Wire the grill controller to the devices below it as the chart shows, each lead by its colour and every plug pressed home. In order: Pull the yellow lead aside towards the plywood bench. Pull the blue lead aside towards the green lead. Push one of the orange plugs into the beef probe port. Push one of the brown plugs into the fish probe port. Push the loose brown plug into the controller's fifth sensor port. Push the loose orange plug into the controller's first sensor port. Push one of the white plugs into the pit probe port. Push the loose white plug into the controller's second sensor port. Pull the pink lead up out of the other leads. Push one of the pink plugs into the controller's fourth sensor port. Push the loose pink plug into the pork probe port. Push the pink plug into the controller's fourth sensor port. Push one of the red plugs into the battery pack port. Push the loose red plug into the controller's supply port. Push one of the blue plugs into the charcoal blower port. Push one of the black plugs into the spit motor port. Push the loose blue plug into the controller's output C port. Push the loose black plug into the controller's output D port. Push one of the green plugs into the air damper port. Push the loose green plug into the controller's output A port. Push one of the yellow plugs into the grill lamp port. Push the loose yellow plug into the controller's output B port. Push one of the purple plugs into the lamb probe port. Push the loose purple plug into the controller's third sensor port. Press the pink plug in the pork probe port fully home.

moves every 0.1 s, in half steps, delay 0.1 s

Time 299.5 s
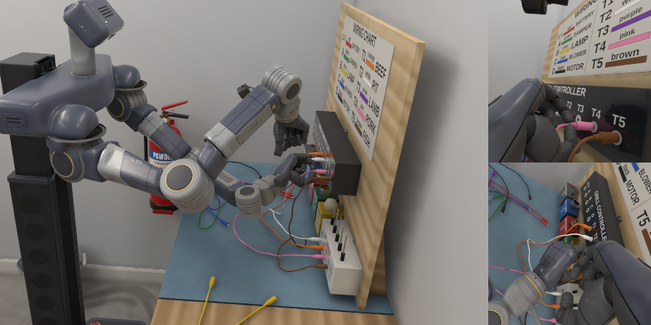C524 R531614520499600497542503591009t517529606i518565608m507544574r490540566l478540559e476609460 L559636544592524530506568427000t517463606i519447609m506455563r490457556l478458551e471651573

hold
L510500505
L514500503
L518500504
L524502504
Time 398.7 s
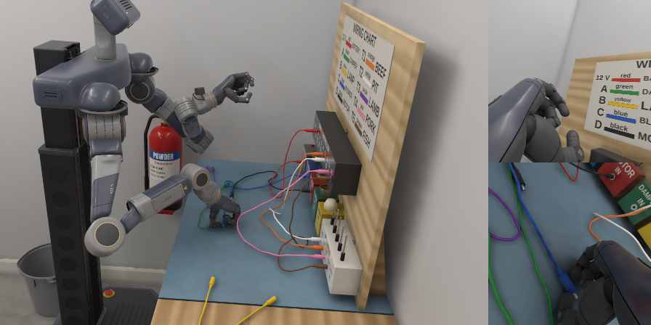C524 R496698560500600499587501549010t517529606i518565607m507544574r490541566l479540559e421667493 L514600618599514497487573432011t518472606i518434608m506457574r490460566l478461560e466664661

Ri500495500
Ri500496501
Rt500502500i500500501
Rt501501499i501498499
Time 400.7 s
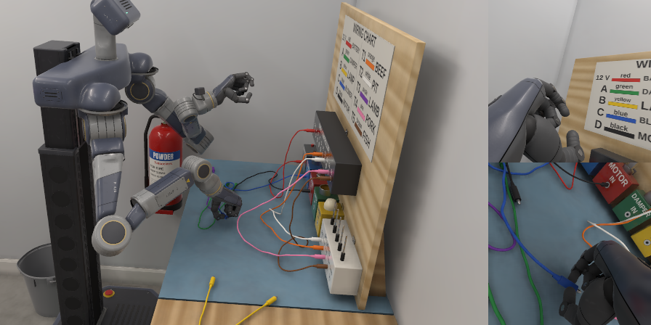C524 R497690561500600499586501550000t517537605i519557607m507545563r490542556l478542551e427665493 L514600618599514497487573432011t518472606i518434608m506457574r490460566l478461560e466664661

R536436540500478500500e592450501
R546436548500478500500
R551438557500478500500
R553444561500478502500
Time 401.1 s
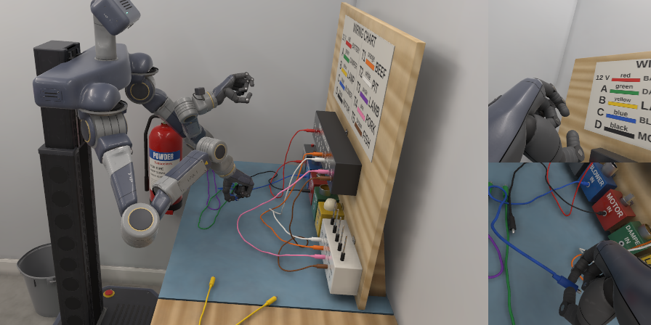C524 R507674571499600499576501564000t517537605i519557607m507545563r490542556l478542551e452652495 L514600618599515497487573433011t518472606i518434608m506457574r490460566l478461560e466664661

R554452563500478500500
R556456565500478500500 L498502500500500502500
R556460569500478500500e567450554 L498522498499500506500
R554464571500478498500e561452560 L499548494499500510500
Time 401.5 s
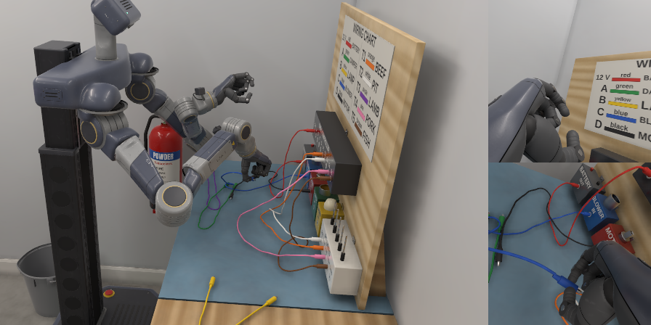C524 R518665583498600498566503575000t517537605i519557607m507545563r490542556l478542551e465643503 L514601618599515497487573432011t518472606i518434608m506457574r490460566l478461560e466664660

R548470569500478498500e550462565 L497576490501502512500
R542474566502478500500e542466566 L497596486501502512500
R531480559500478500500 L498610482501502512500e432544516
R520486548500480498500 L498616480499502512500e430540514
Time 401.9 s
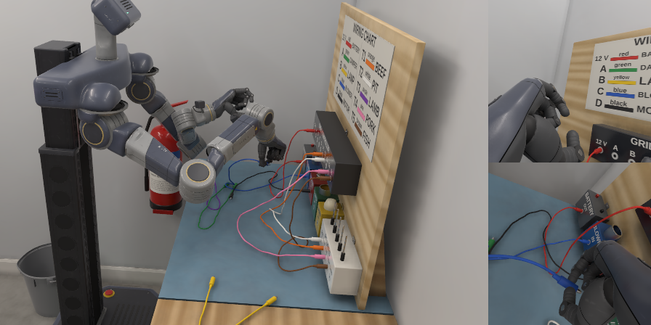C524 R530658598498600498552503586000t517537605i519557607m507545563r490542556l478542551e477634517 L514617616597523496480571433011t518472606i518434608m506457574r490460566l478461560e457671662

R509492537500486498500 L498610482499500512500e437532510
R501496528500494500500 L497596484501500512500e449522507
R499498516500498500500 L499572488501502512500e465516505
Rt504513494i503485490m500500499r500501499 L499548492501502512500e480510500
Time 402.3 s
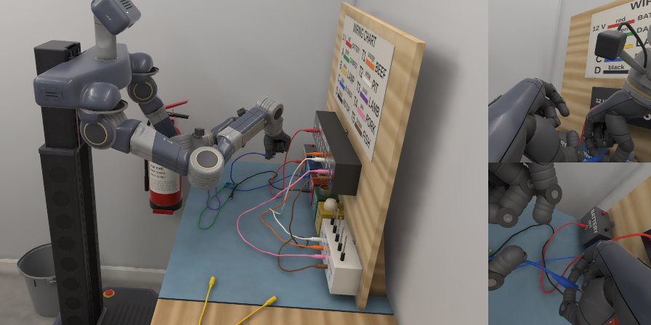C524 R533656607498600497542504591000t517537605i519557607m507545563r490542556l478542551e481630526 L514641612595532496474569433011t518472606i518434608m506457574r490460566l478461560e443679665

L498526496e492504499
hold
hold
hold
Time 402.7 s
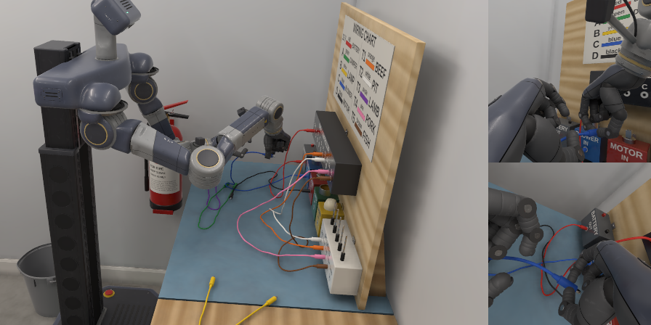C524 R533656608498600497542503591000t518536605i520556607m507545562r490543556l478542551e481630526 L514648611593537495470568433011t518472606i518434608m506457574r490460566l478461560e440680665

hold
hold
R498498498
hold
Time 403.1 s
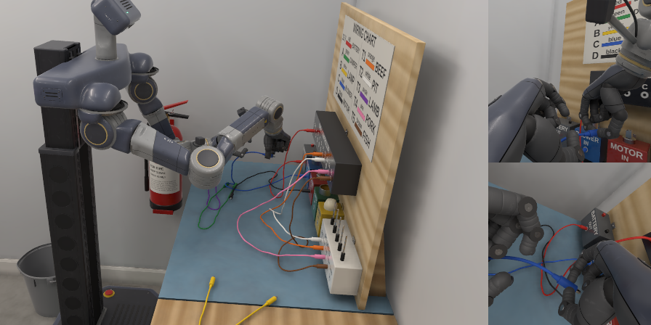C524 R533656608498600497542503591000t518536605i520556607m507545562r490543556l478542551e481630526 L514648611593537495470568433011t518472606i518434608m506457574r490460566l478461560e441680665

hold
hold
L508504503496504498500
R496500500 L520512504493508493500
L530518505489512489500
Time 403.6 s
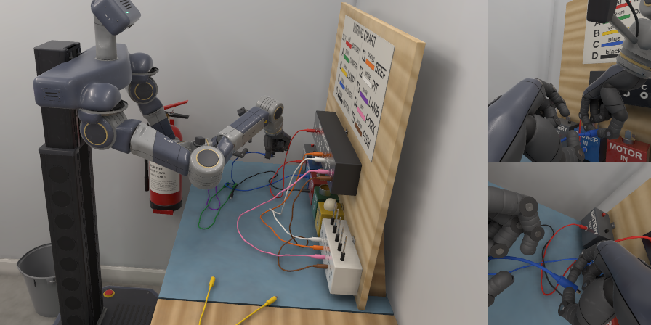C524 R533656608498600497542503591000t518536605i520556607m507545562r490543556l478542551e481630526 L516649611593535493469567433011t518472606i518434608m506457574r490460566l478461560e439680667

L536520503487514489500
L538520504491512491500e504490524
L536518503493508493500e512490519
L528516503496504496500
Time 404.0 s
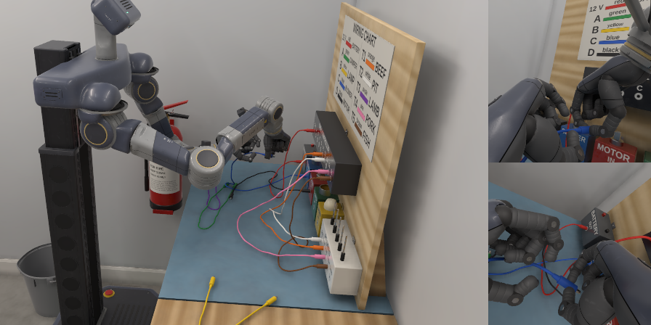C524 R533656608498600497542503591000t518536605i520556607m507545562r490543556l478542551e481630526 L523652611594528483468565431011t518472606i518434608m506457574r490460566l478461560e438679671

L518510502
L508504501
hold
R498498500
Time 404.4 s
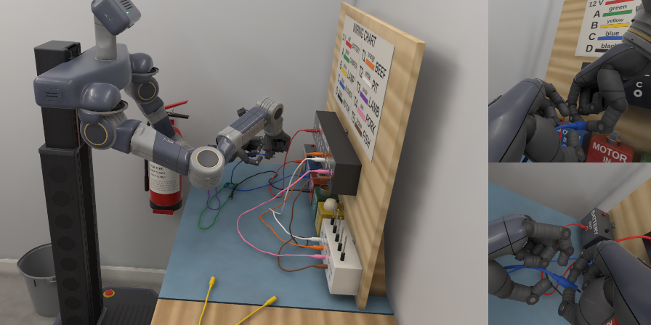C524 R533657608498600497542503591000t518536605i520556607m507545562r490543556l478542551e481630526 L528655612595526481468564430011t518472606i518434608m506457574r490460566l478461560e440678672

Lt500496500i500504500
R498498500 Lt500495500
Li501505500
Li501505500
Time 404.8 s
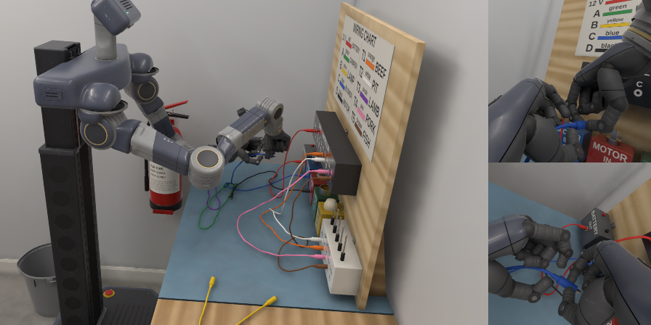C524 R533656608498600497542503591000t518536605i520556607m507545562r490543556l478542551e481630526 L528655612595526481468564430006t518468606i518437608m506457574r490460566l478461560e440678672

Lt500499500i501505500
Lt500498500i500505500
Lt500497500i500505500
Lt500497500i500505500
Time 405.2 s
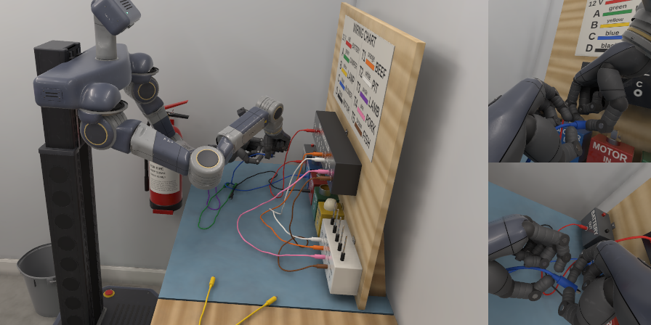C524 R533656608498600497542503591000t518536605i520556607m507545562r490543556l478542551e481630526 L528655612595526481468564430000t518465607i519444608m506457574r490460566l478461560e440678672

Lt500502500i501505500
Li501505499
Lt500497498i500503498
Lt501488494i502509494m500500497r500500497l501499498
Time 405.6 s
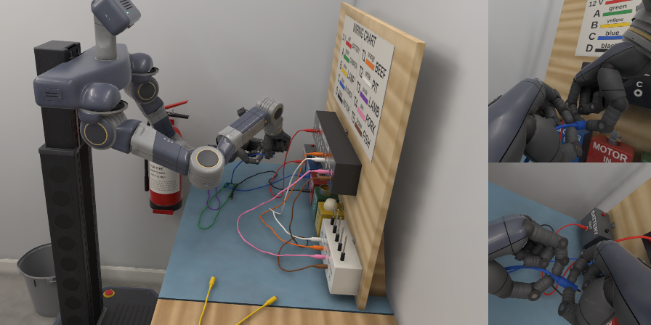C524 R533656608498600497542503591000t518536605i520556607m507545562r490543556l478542551e481630526 L528655612595526481468564430000t518467607i519448608m506457574r490460566l478461560e440678672

Lt502481489i503514489
Lt503481489i504516488m500500497r500500497l501499497
Rt503510496i502488492 Lm500500497r500500497
Rt501503499i500496498 Lt502481489m500500497r500500497l500500498
